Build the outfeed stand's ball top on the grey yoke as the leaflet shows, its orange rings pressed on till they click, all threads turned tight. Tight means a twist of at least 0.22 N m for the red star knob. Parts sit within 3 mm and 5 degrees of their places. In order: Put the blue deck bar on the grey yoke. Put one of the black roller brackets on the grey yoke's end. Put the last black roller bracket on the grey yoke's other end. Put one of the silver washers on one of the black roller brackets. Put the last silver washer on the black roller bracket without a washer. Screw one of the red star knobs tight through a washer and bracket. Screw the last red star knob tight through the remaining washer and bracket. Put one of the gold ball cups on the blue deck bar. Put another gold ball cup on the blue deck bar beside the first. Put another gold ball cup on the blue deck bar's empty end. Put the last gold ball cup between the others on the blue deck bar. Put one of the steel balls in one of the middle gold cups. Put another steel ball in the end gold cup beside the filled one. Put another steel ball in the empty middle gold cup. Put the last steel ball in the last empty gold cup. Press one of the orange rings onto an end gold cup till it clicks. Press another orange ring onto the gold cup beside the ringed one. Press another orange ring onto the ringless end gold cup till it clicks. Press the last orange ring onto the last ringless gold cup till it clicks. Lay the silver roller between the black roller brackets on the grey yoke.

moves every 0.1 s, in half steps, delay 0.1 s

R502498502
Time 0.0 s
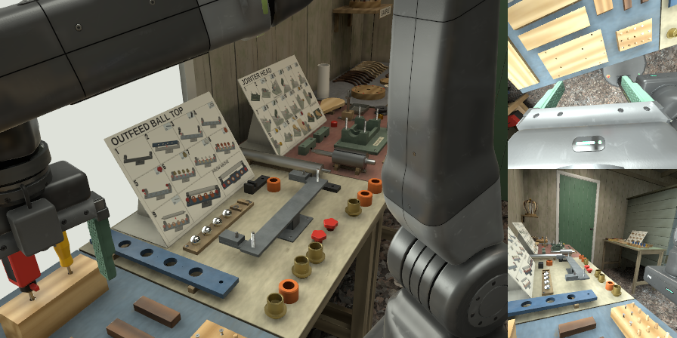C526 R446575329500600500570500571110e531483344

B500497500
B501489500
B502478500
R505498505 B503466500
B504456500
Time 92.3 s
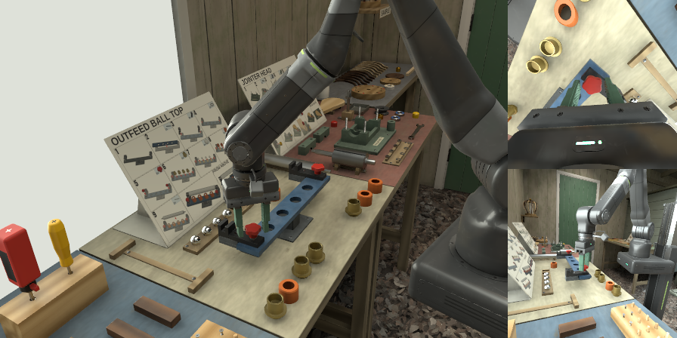C526 R492637447500600500406500465045e542504424

R502498500500394500500
R502498498500418500478
R502498500500460500500
hold
hold
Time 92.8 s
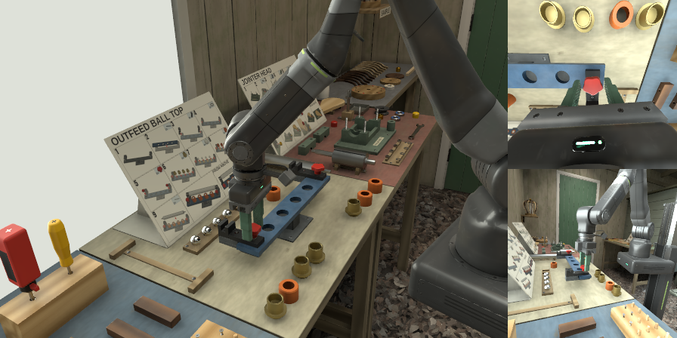C526 R492637446500600500458500409035e542504424

hold
hold
R504498501500524500500
R504498501500568500500
R504498501500598500500
R504498501500606500500
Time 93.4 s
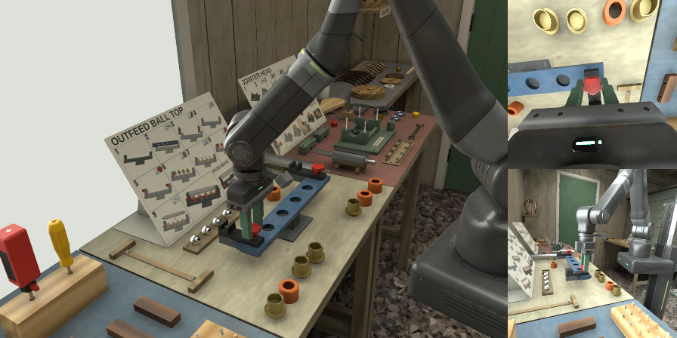C526 R492637446500600500439500421033e542503424

R504498501500608500500
R504498501500608500500
R504498501500608500500
R504498501500608500500
R504498501500608500500
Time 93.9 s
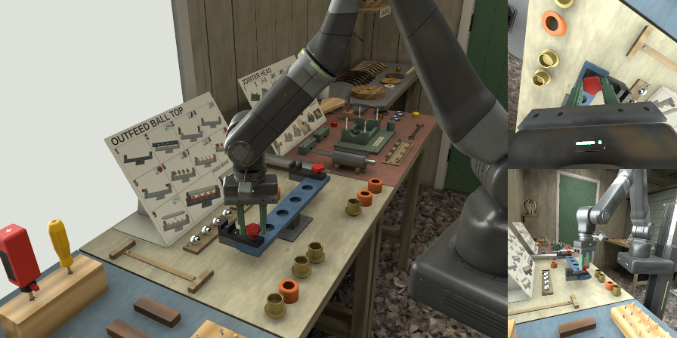C526 R492637446500600500400500510033e542503424

R504498501500608500500
R504498501500608500500
R504498501500608500500
R504498501500608500500
R504498501500608500500
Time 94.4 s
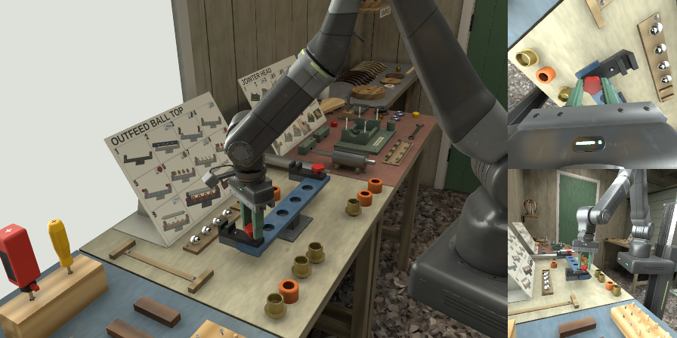C526 R492637446500600500455500590033e542503424

R504498501500608500500
R504498501500606500500
R504498501500606500500
R504498501500608500500
R504498501500608500500
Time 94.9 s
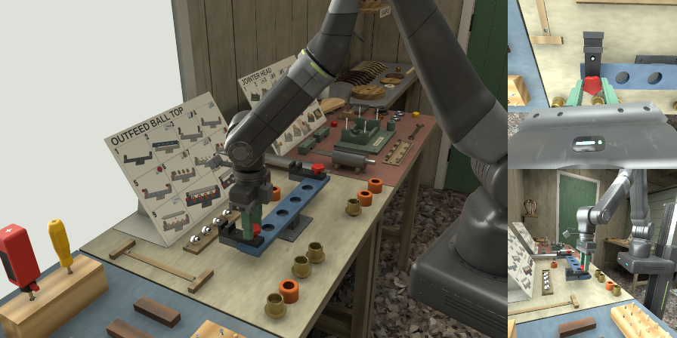C526 R492637446500600500552500586033e542504424

R504498501500608500500
R504496501500608500500
R504496501500608500500
R504496501500608500500
R504496501500608500500
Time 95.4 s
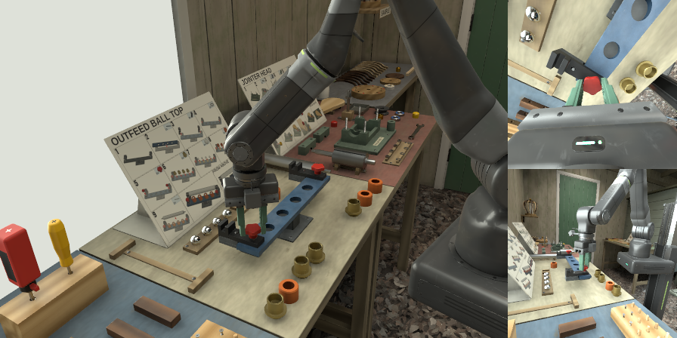C526 R492637446500600500600500502033e542504424

R504496501500608500500
R504496501500608500500
R504496501500608500500
R504496501500608500500
R504496501500584500500
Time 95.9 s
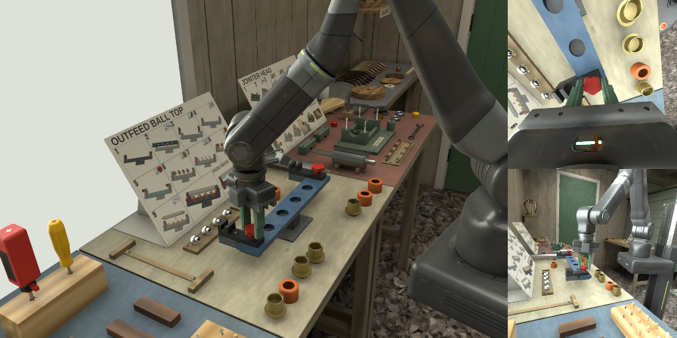C526 R492637446500600500555500416033e542504424

R504496501500540500500
R504496501500512500500
hold
hold
R504496501500500500512
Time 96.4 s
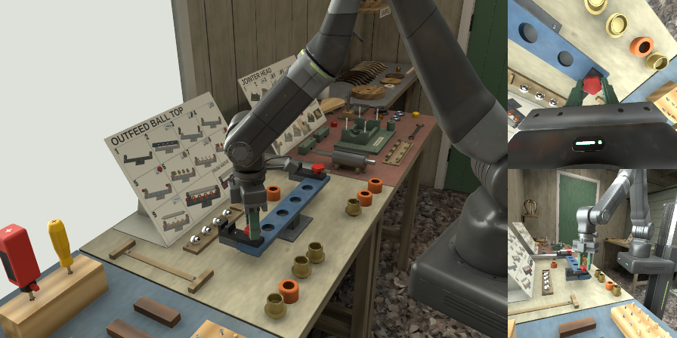C526 R492637446500600500519500402033e542504424

hold
hold
hold
R502498500500476500500
R502500500500432502500
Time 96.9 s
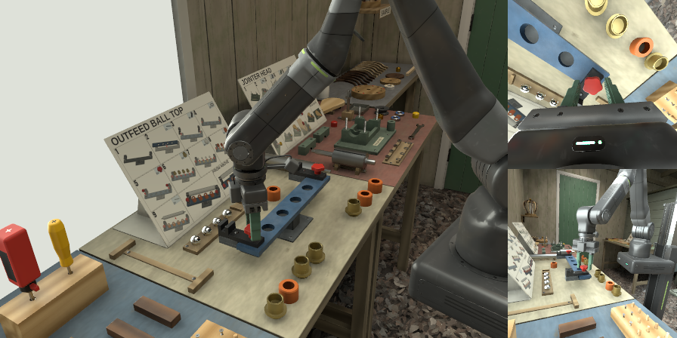C526 R492637447500600500521500402045e542503424

R502498500500404502500
R502498500500396500500
R502498500500394500500
R502498498500394500500
R502498500500394500500
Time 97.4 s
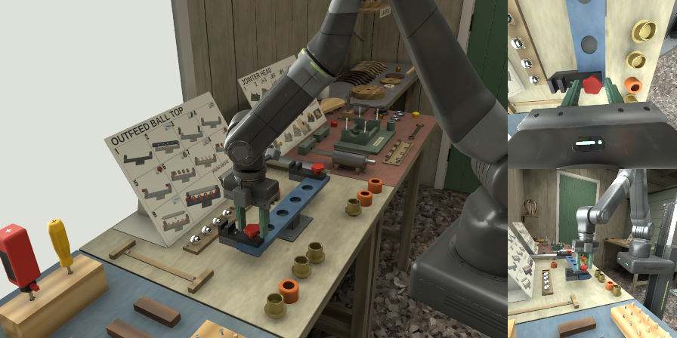C526 R492637447500600500590500457045e542504424

R502498500500392500500
R504498501500394500500
R504498499500394500500
R502498498500394502500
R502500500500394502500
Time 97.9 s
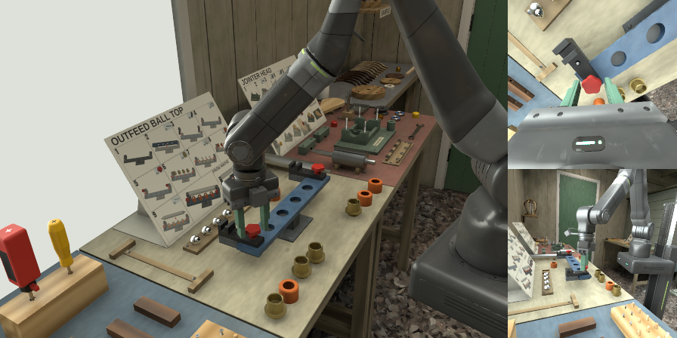C526 R492637446500600500584500554045e542503424

R502498500500394500500
R502498500500394500500
R502498500500394500500
R504500501502394500500
R504500501502394500500
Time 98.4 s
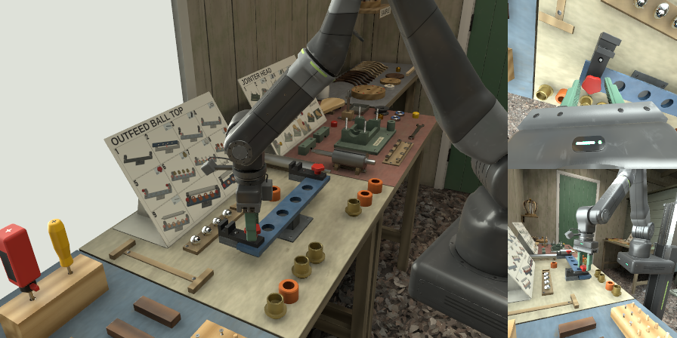C526 R492637447500600500499500600045e542504424

R502500500500394500500
R502500500500394500500
R502498500500394500500
R502498498500394500500
R502498500500394502500
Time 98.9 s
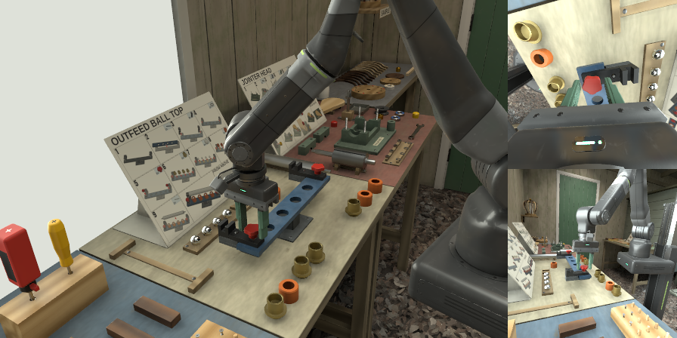C526 R492637447500600500415500553045e542504424

R504498501500394502500
R504498501500394500500
R502498498500392500500
R502498500500392500500
R502498500500394502500
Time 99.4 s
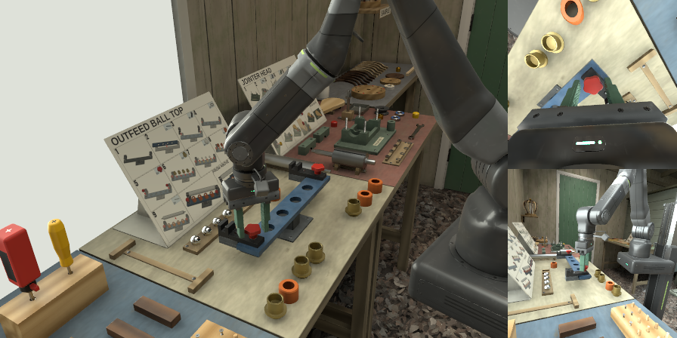C526 R492637446500600500410500455045e542504424

R502498500500394502500
R504498501500418500478
R502498500500462500500
hold
hold
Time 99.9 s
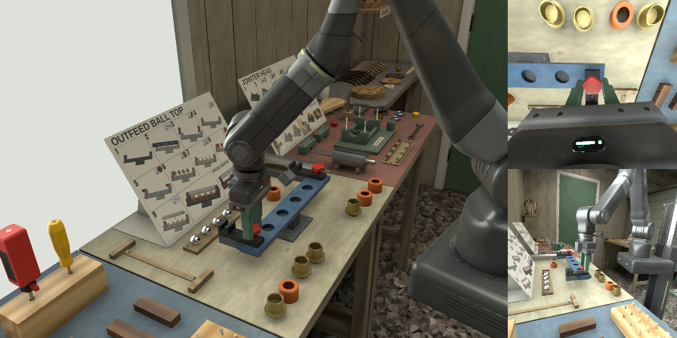C526 R492637446500600499458500409034e542504424

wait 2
R504498501500524500500
R504498501500566500500
R504498501500596500500
R504498501500606500500
R504498501500608500500
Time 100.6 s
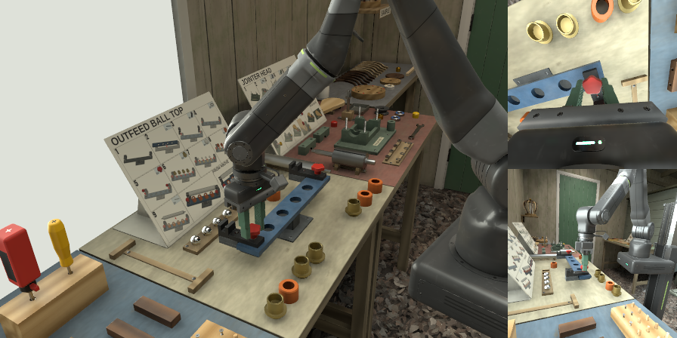C526 R492637446500600499424500435033e542504424

R504498501500608500500
R504498501500606500500
R504498501500606500500
R504498501500608500500
R504498501500608500500
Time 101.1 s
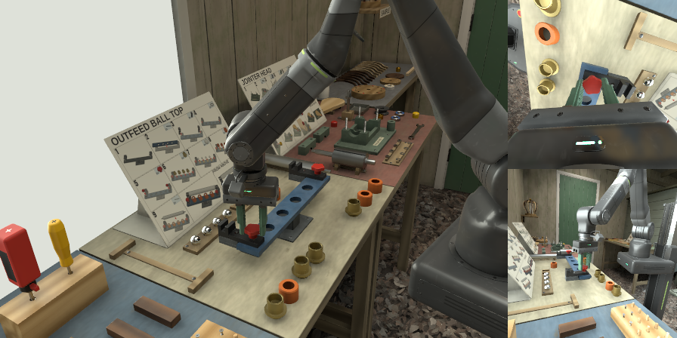C526 R492637446499600500404500529033e542503424

R504498501498608500500
R504498501498608500500
R504498501498606500500
R504498501498606500500
R504498501498608500500
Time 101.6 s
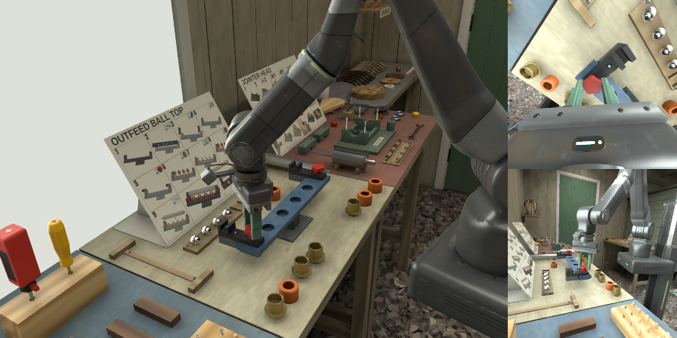C526 R492637446500600500474500597033e542504424

R504498501498608500500
R504498501498608500500
R504498501498608500500
R504498501498606500500
R504498501498606500500
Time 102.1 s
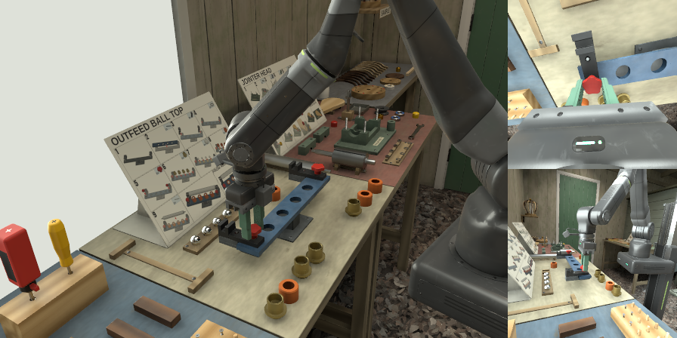C526 R492637446500600500568500573033e542504424

R504498501498608502500
R504498501498608502500
R504498501498608502500
R504498501500608502500
R504498501500606502500
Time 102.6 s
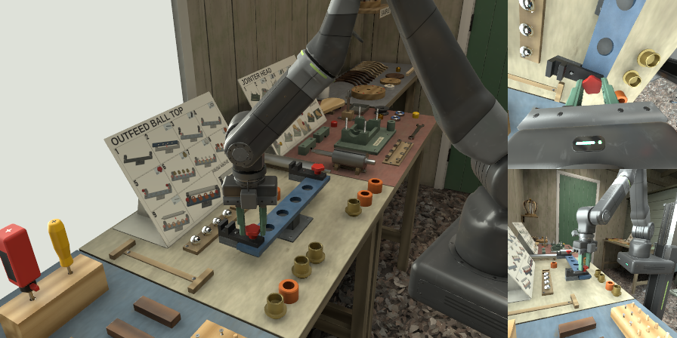C526 R492638446500600500598500481033e542504424

R504498501500606502500
R504496501500608502500
R504496501500608502500
R504496501500584500500
R504496501500540500500
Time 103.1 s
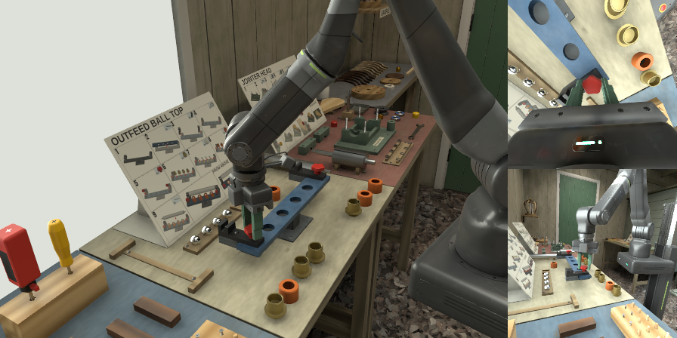C526 R492638446500600500536500407033e542504424

hold
hold
R504496501500500500512
hold
hold
hold
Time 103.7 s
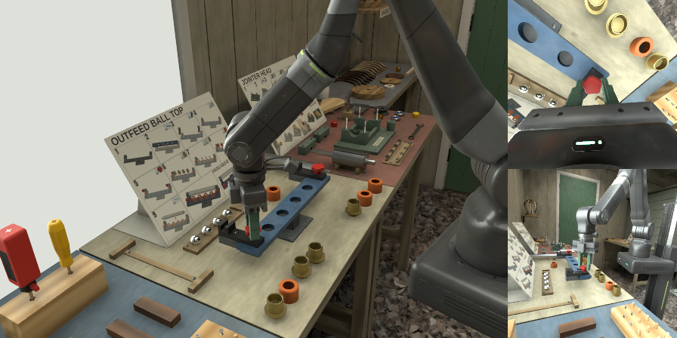C526 R492638446500600500519500402035e542504424

R502498500500494502500
R502500500500456502500
R502500500500414500500
R502498500502396500500
R502498500502394500500
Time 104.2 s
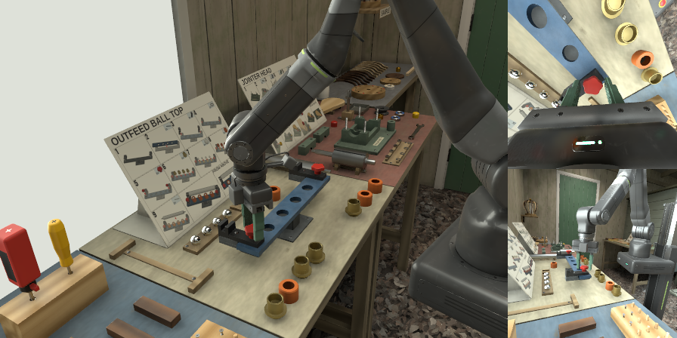C526 R492637447500600499550500414045e542504425

R502498498500394500500
R502498500500394500500
R502498500500394500500
R504498501500394500500
R504498501500394500500
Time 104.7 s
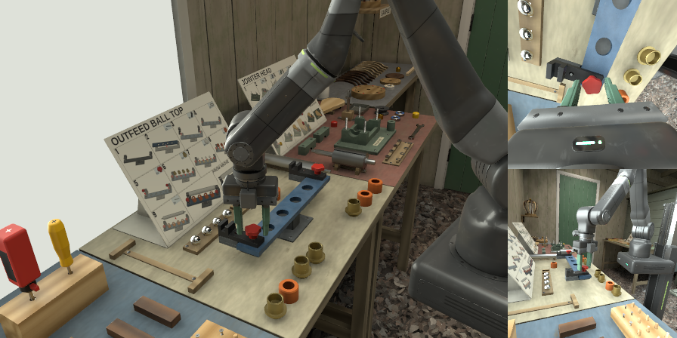C526 R492637447500600500600500497045e542504424

R502498500500394500500
R502498500500394500500
R502498498500394500500
R502498498500394500500
R502500500500394500500
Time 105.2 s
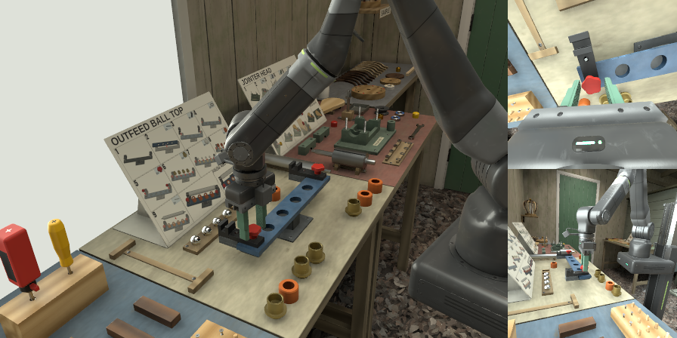C526 R492637447500600500556500583045e542504424

R504500501500394500500
R504500501500394500500
R502500500500394500500
R502498500500394500500
R502498500500394500500
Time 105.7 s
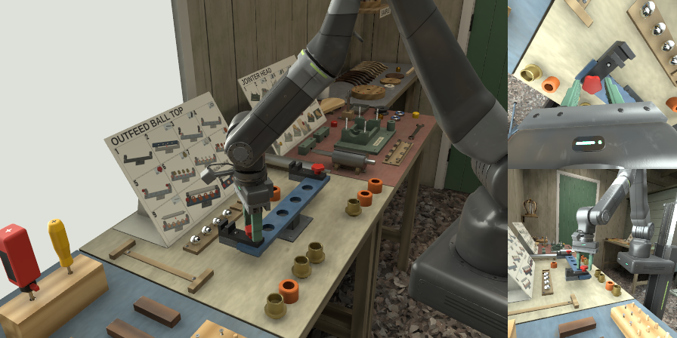C526 R492638447500600500460500592045e542504424

R502498500500394502500
R502498498500394502500
R504498499500394500500
R504498501502394500500
R502498500500394500500
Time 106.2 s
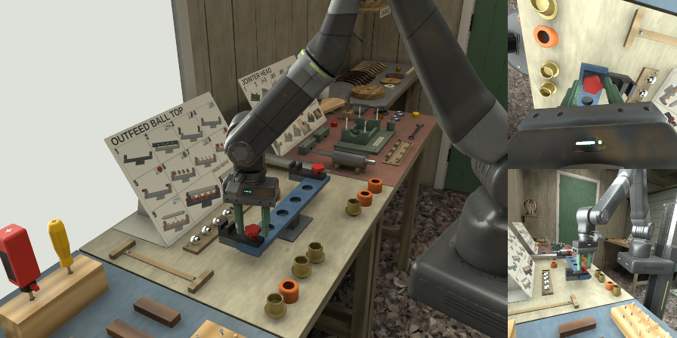C526 R492638446500600500401500515045e542504424

R502498500500394500500
R502500500500394502500
R504500501500394502500
R502498500500400500478
R502498500500438500500
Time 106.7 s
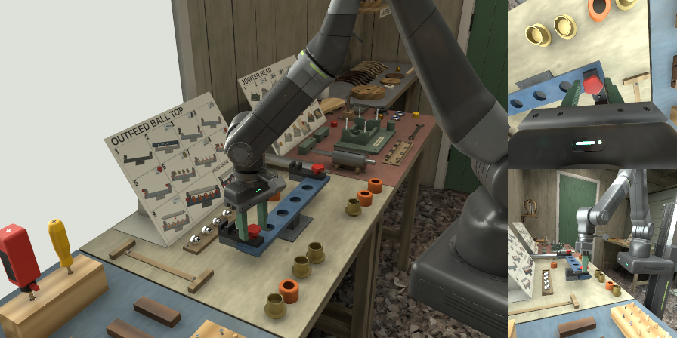C526 R492638447500600500435500424045e542504425

hold
R504498501500498500500
R504498501500506500500
R504498501500544500500
R504498501500586500500
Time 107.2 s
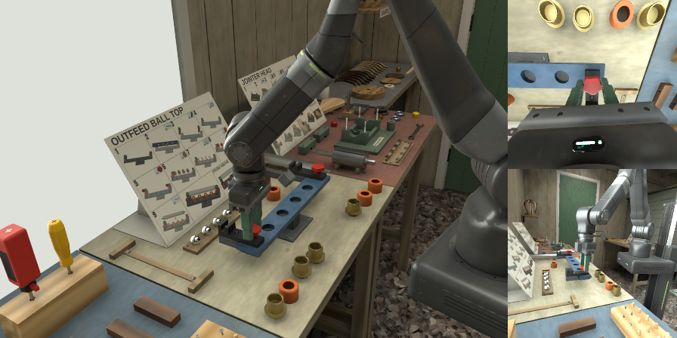C526 R492638446500600500456500410033e542504424

R504498501500604500500
R504498501500608500500
R504498501500608500500
R504498501500608500500
R504498501500608500500
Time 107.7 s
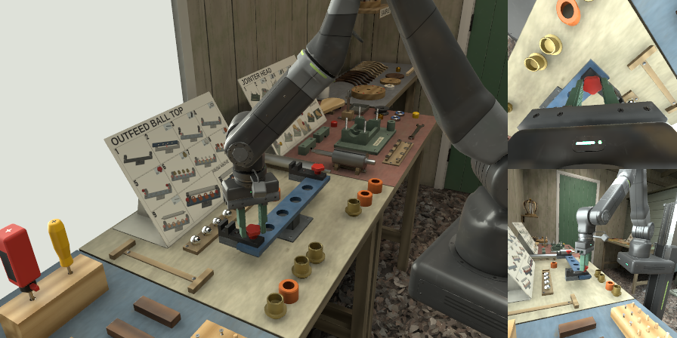C526 R492638447500600500402500480033e542504424

R504498501500608500500
R504498501500608500500
R504498501500606500500
R502498500500606500500
R502498500500608500500
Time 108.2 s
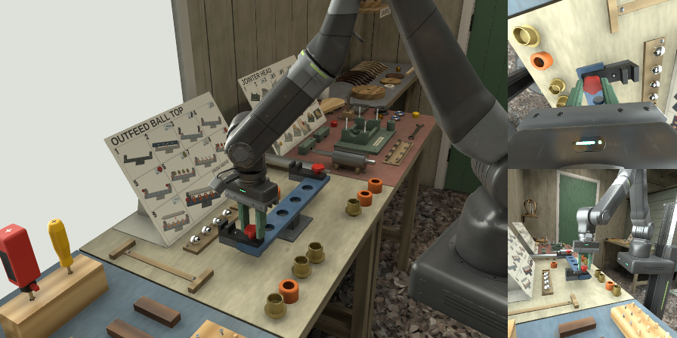C526 R492638446500600500430500572033e542504424

R502498500498608500500
R502498500498606500500
R502498500500606500500
R502498500498608500500
R502496500498608500500
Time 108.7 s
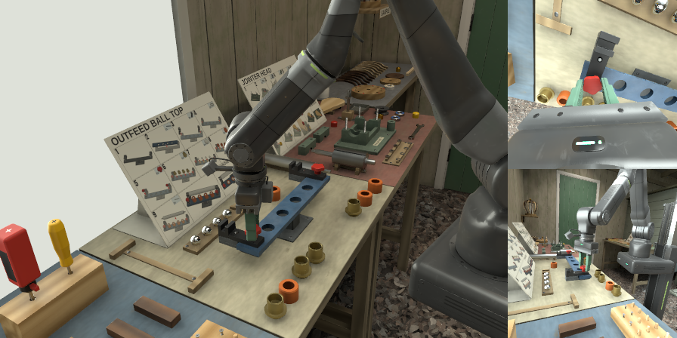C526 R492638446500600500524500597033e542504424

R502496502500606500500
R504496503500606500500
R504496503500606500500
R504496503500606500500
R504496503500606502500
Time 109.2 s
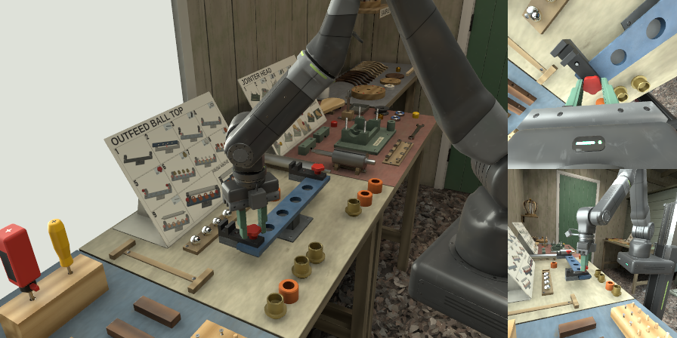C526 R492638446500600500595500531033e542504424

R504496503500606502500
R504496503500606500500
R504496503500606500500
R504496503500606500500
R504496503500608500500
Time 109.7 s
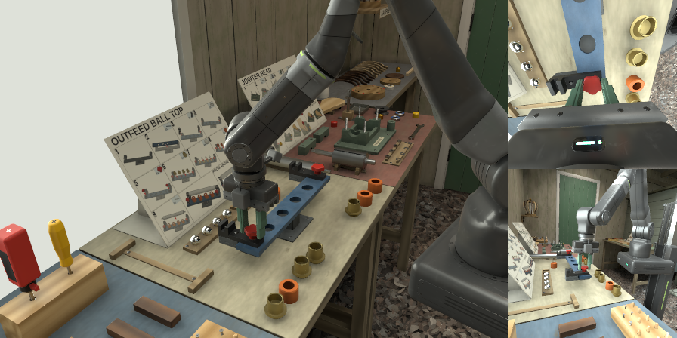C526 R492638446500600500577500436033e542504424

R504496501500600500500
R504496501500562500500
hold
hold
hold
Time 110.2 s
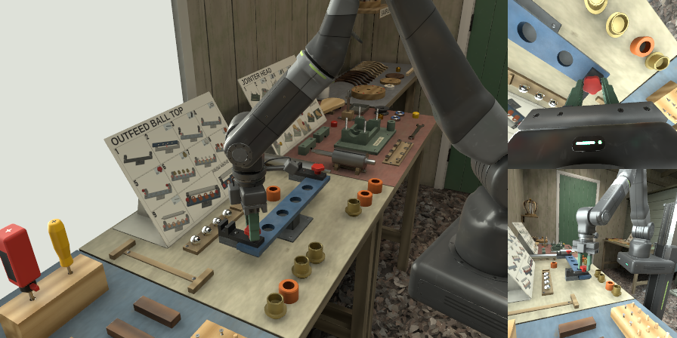C526 R492638446500600500519500402033e542504424

R504496501500500500512
hold
hold
R504496501
R504498501500476500500
R502498500500436500500
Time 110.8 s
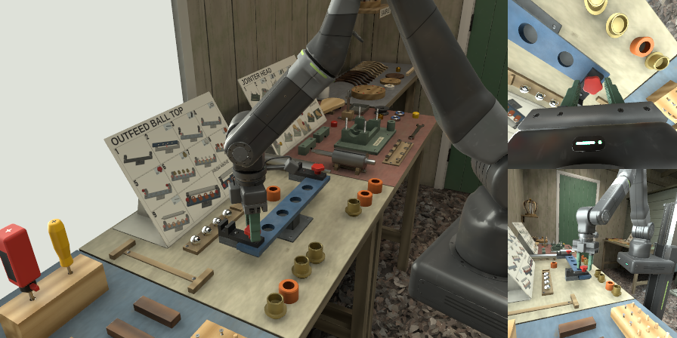C526 R492638447500600500519500402045e542504424

R502498500500410502500
R502500500500402502500
R504498501500400500500
R502498498500400500500
R502498498500402500500
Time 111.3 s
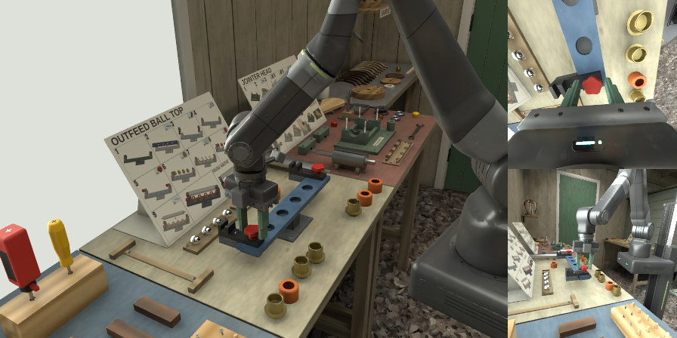C526 R492638447500600500583500444045e542504425

R502498500500402500500
R502498500500400500500
R504498501500400500500
R504500501500402500500
R502500500500402502500
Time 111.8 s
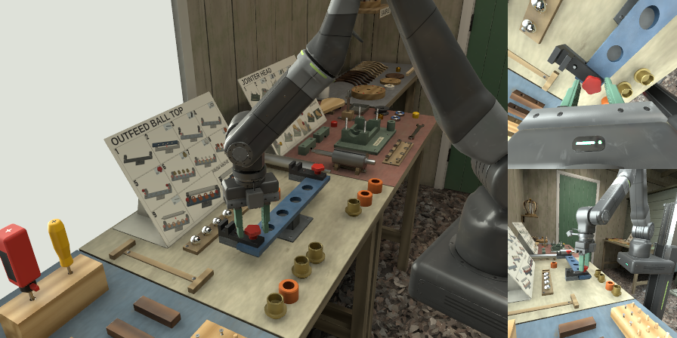C526 R492638447500600500594500534045e542504424

R502500500500400502500
R502500500500400500500
R502498498500402500500
R502498498500402500500
R504498501502400500500
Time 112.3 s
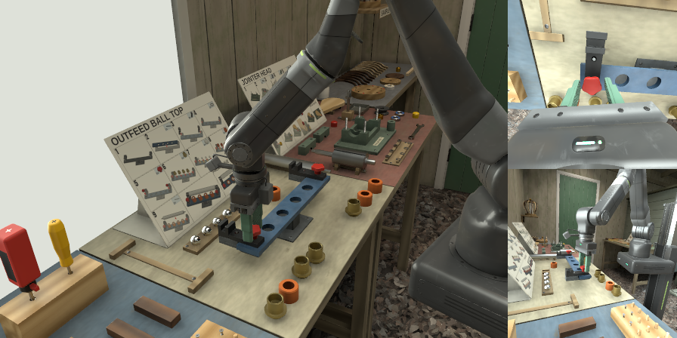C526 R492638446500600499528501596045e542504425

R502498500502400500500
R502498500500402500500
R502498500500402500500
R504498501500424500478
R504498499500464500500
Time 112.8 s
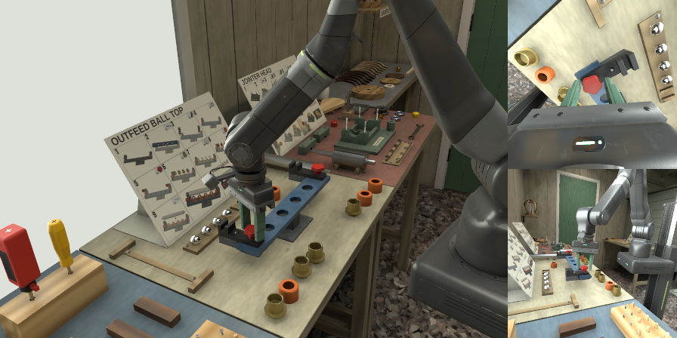C526 R492638447500600500439500579045e542504424

hold
hold
R502498500500500502500
hold
R502498500500522500500
R502498500500562500500
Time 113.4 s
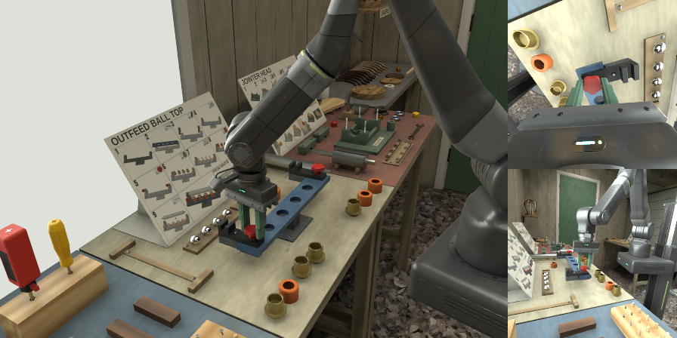C526 R492638447500600500427500568033e542504424

R502498500500590500500
R502498500500596500500
R502498500500598500500
R502498500500598500500
R502498500500598500500
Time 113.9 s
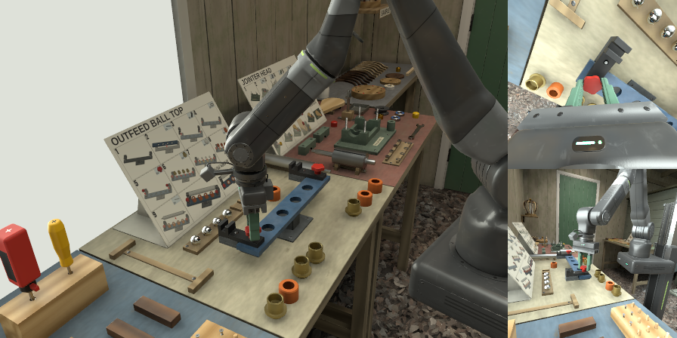C526 R492638446500600500495500600033e542504424

R502498500500598500500
R502498502500598500500
R502498502500598500500
R502498502500598500500
R502498502500598500500
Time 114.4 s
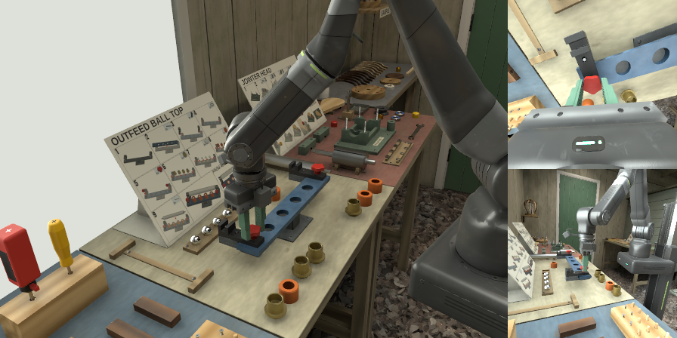C526 R492638446500600500577500564033e542504424

R504498503500598500500
R504498503500598500500
R504498503500598500500
R504498503500598500500
R504498503500578500500
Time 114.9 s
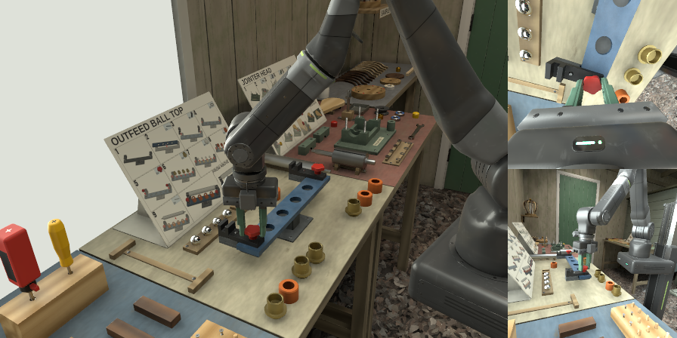C526 R492638446500600500597500477033e542504424

R504498503500538500500
hold
hold
R504498503500502500514
hold
R505498503500502500500
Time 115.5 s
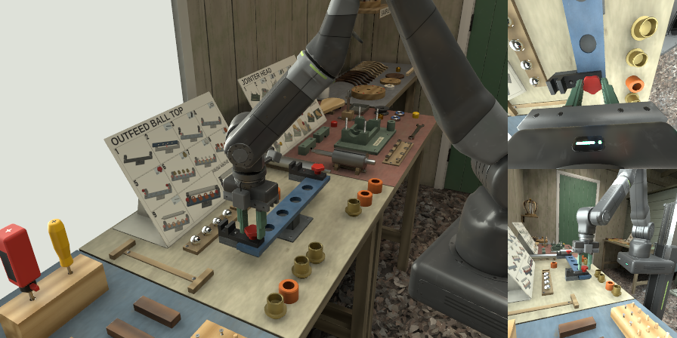C526 R492638446500600500584500445033e542504424

hold
hold
hold
R500494498
R502476498
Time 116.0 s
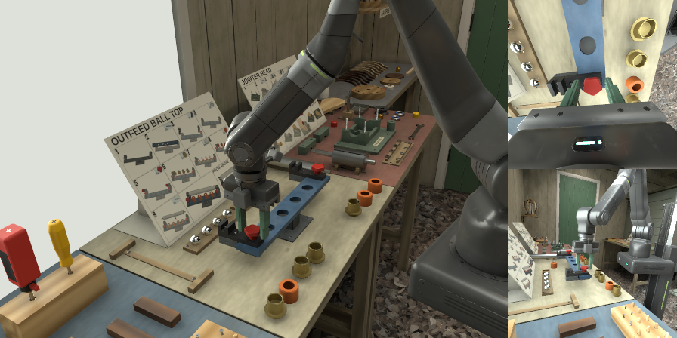C526 R492638447500600500583500445047e542504425

R506456499500496500497
R517450495500486500500
R531458490500472500500
R549482481500454500500
R562506476500440500500
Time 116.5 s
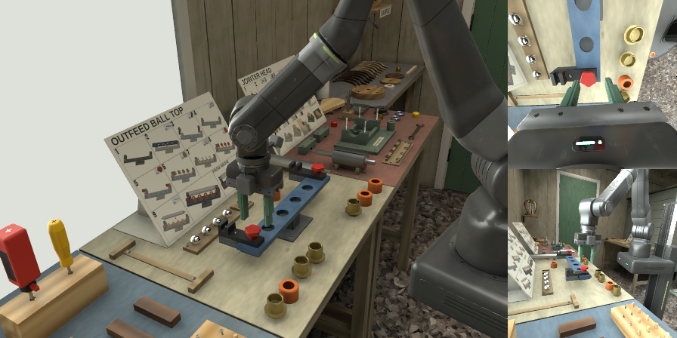C526 R495628445500600500589500454047e550498423

R569528473500430500500
R571542471500428500500
R566554475500436500500
R557560479500446500500
R538554485500464500500
